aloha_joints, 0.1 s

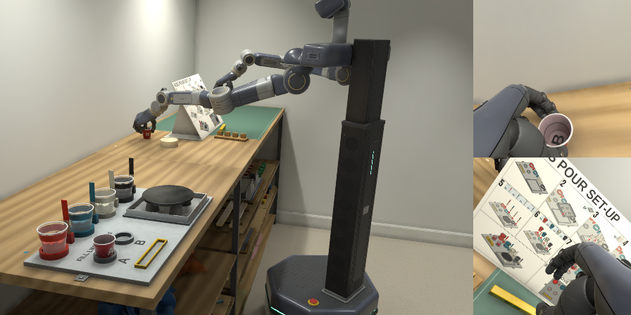R joints 8 92 -84 63 76 -62 23, 617 66 172, 0 0 -100, 82 58 0, 42, tips 15 19 124, 24 76 126, 6 76 125, -10 40 67, -22 39 60. L joints 39 73 -72 29 68 -39 40, 748 442 42, 32 -35 -88, -74 -67 0, 36, tips 15 -19 124, 24 -71 125, 6 -71 125, -10 -40 61, -21 -40 55. Torso joints 576. Base. Camera -921 1650 538, 64 -71 -29, -73 -68 4
[0.684, 1.281, -1.261, 0.510, 1.183, -0.674, 0.699, 0.38, 0.015, -0.019, 0.124, 0.024, -0.071, 0.125, 0.006, -0.071, 0.125, -0.010, -0.040, 0.061, -0.021, -0.040, 0.055, 0.131, 1.613, -1.462, 1.091, 1.320, -1.079, 0.393, 0.44, 0.015, 0.019, 0.124, 0.024, 0.076, 0.126, 0.006, 0.076, 0.125, -0.010, 0.040, 0.067, -0.022, 0.039, 0.060, 0.576, 0.000, 0.000, 0.000]

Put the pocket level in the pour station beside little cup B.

[0.684, 1.281, -1.261, 0.510, 1.183, -0.674, 0.697, 0.22, 0.015, -0.029, 0.123, 0.023, -0.067, 0.125, 0.006, -0.067, 0.124, -0.010, -0.040, 0.058, -0.021, -0.040, 0.053, 0.131, 1.613, -1.462, 1.091, 1.320, -1.079, 0.393, 0.44, 0.015, 0.019, 0.124, 0.024, 0.076, 0.126, 0.006, 0.076, 0.125, -0.010, 0.040, 0.067, -0.021, 0.040, 0.060, 0.576, 0.000, 0.000, 0.000]
